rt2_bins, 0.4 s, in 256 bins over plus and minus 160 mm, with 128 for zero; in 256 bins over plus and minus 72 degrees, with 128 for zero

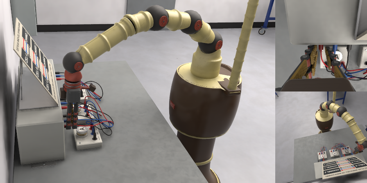R 807 275 970, 6 0 -100, 4 -100 1, 23. Base. Camera 922 1387 1736, -30 -83 -48, -95 30 8

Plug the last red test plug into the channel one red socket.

0 107 128 174 128 128 127 194 128 128 128
